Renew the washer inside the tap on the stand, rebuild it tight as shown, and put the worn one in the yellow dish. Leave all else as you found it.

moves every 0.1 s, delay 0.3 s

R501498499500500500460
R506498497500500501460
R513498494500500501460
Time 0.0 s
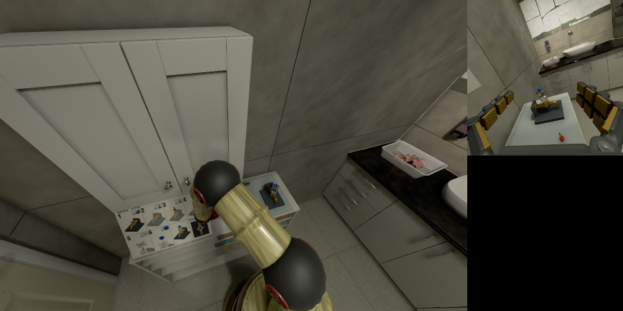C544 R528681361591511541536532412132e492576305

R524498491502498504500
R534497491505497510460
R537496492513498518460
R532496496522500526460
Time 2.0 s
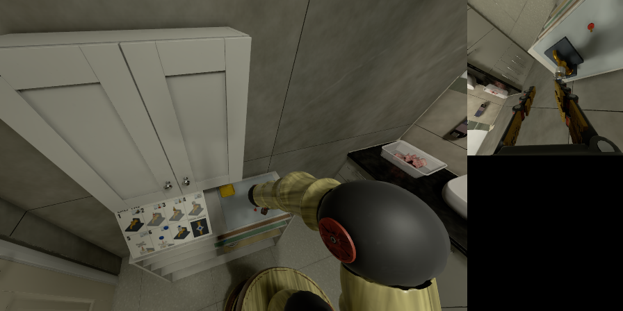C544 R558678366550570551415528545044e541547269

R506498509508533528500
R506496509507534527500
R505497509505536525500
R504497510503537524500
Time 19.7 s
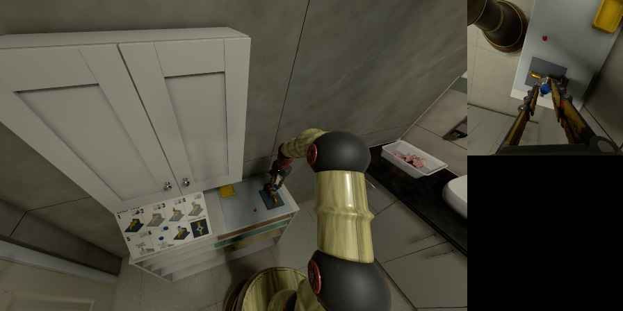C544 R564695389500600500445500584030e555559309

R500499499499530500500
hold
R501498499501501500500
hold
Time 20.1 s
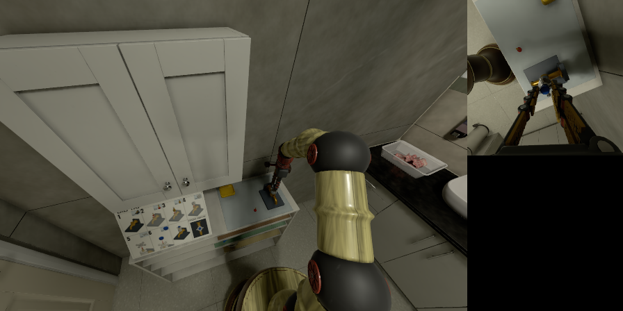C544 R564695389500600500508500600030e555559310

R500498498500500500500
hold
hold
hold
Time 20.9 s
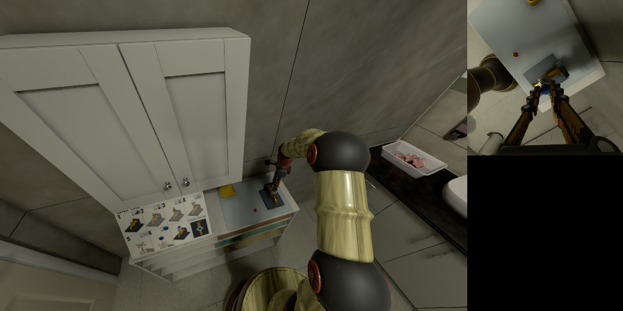C544 R564696389500600500526500597021e555559309

hold
R501497500501479500500
R501497500501457500500
R500497500501449500500
R500497500501449500500
R500497500501448501500
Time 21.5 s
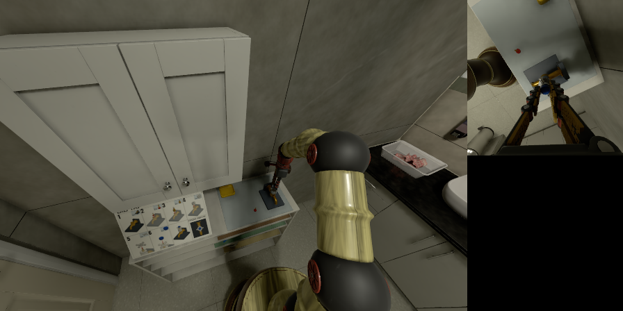C544 R564696389500600500505500600020e555559310

R500497500501448501500
R500497500501448501500
R500497500501448501500
R500497500501449501500
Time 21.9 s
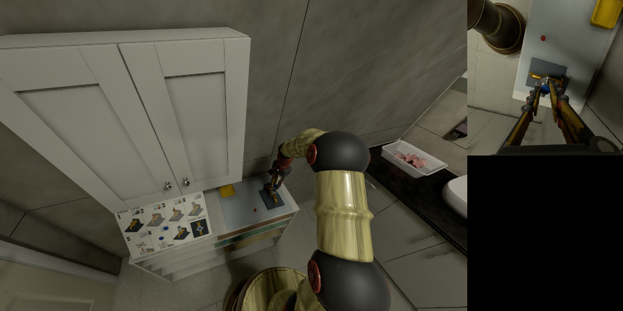C544 R564696389500600500442500581020e555559310

R500497500501449501500
R500497500501448501500
R500497500501448501500
R500497499501449501500
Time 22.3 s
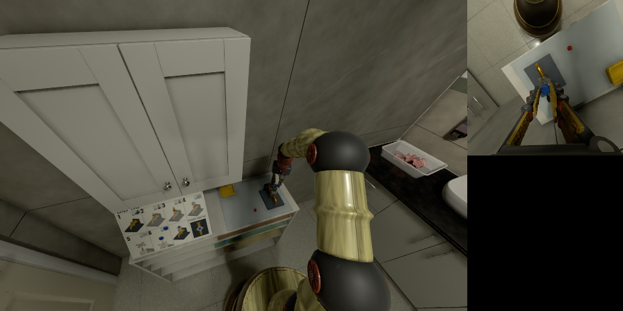C544 R564695389500600500402500518020e555559310

R500497499501449501500
R500497499501449501500
R500497499500448501500
R500496499500448501500
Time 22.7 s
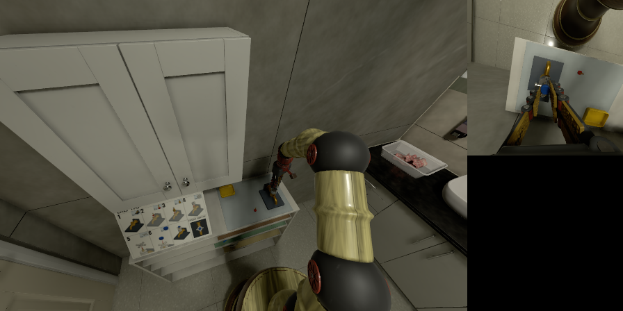C544 R564695389500600500422500437020e555559309

R500496499501449500500
R500496499501449500500
R500496499500449500500
R500496499501449501500
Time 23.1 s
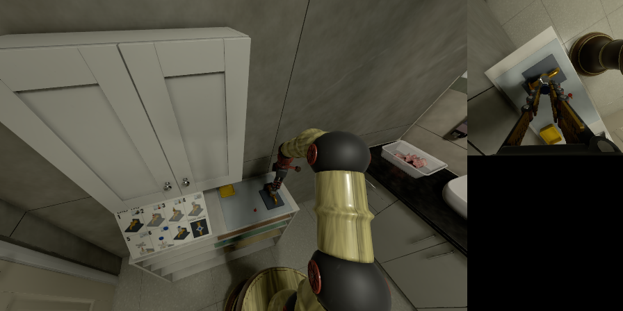C544 R564695389500600500488500401020e555559309

R500496499501448501500
R500496499501448500500
R500496499501452500510
R501496499501470501509
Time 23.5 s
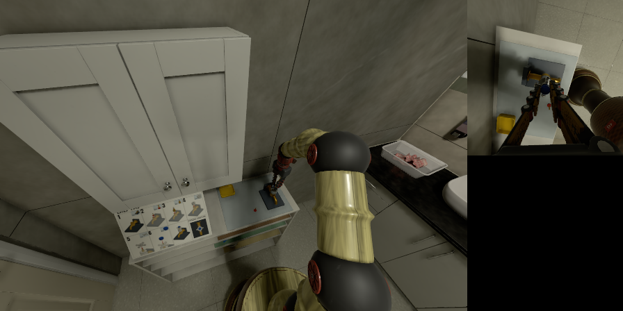C545 R564695389500600500560500420020e555558309

hold
hold
hold
R500498499500500500500
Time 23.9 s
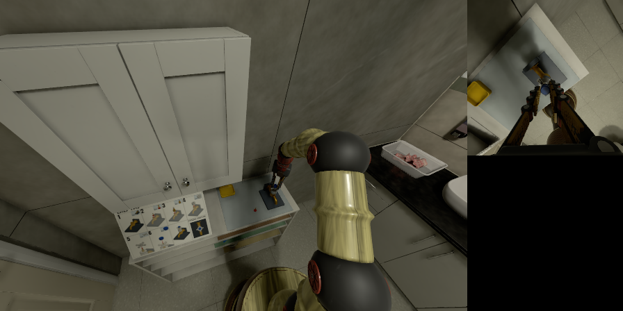C545 R564695389500600500593500463020e555559309

hold
R500500499
hold
hold
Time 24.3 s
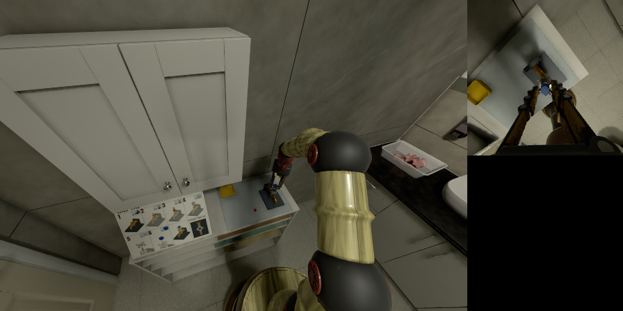C544 R564695390500600500594500465030e555558309

hold
hold
hold
R500499498
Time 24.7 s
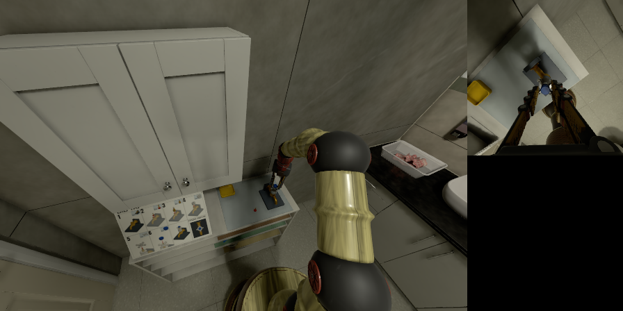C544 R564695389500600500593500465030e555558309

hold
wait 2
R501499499500521500500
R501499499500543500500
R500499499500551500500
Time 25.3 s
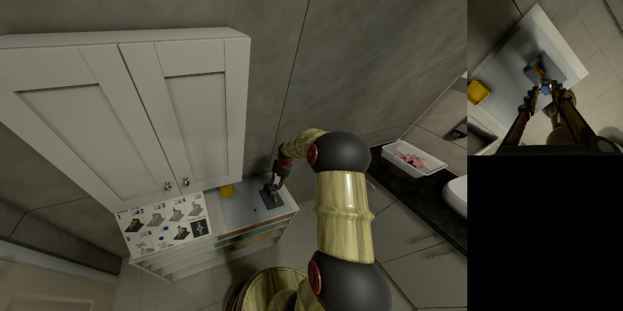C544 R564695389500600500593500465030e555558309

R500498499500551500500
R500498499499551500500
R501498499499551500500
R501499499499551499500
